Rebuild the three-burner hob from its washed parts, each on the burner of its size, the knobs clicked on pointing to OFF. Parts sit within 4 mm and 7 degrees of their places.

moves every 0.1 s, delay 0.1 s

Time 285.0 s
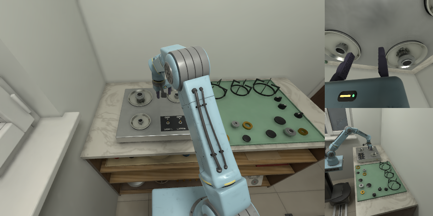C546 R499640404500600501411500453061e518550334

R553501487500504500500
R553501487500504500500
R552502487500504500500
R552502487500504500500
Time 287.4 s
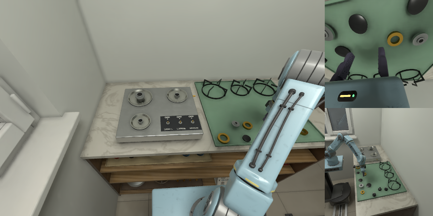C546 R638649369500600500401500489061e589550325

R550507487500503500500
R546507488500503500500
R535508492
R523507495500501499500
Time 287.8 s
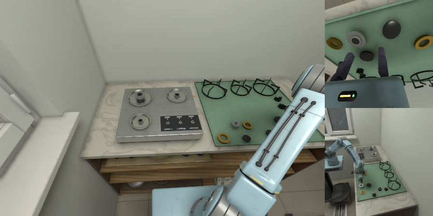C546 R662652363499600500400499494061e606561323

R511504498
hold
hold
hold
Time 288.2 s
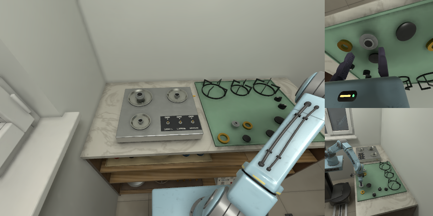C546 R667654362500600500400500495061e607563323

R500508499
R500517499
R500524500
R500525500
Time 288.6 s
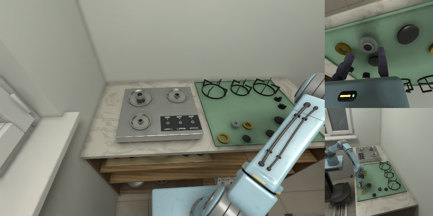C546 R667659362500600500400500495061e608565324

R500521500
R500515500500500500460
R501507500500500500460
R502502500500500500460
